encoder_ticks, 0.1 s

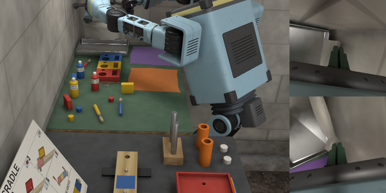R joints 128 -4 -102 61 -111 83 -157, 666 12 163, 55 -24 -80, 54 -63 56, 2. L joints 118 12 -84 34 -96 57 -112, 810 156 164, 58 -21 -79, 53 -64 55, 3. Torso joints 404. Base. Camera -907 1424 898, 60 -62 -50, -70 -71 3
3503,2002,885,2747,781,2997,256,2,3392,2181,1093,2439,951,2695,777,3,404,0,0,2048

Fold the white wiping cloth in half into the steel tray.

3496,1970,885,2681,806,3021,211,0,3388,2181,1092,2439,949,2691,777,6,404,0,0,2048
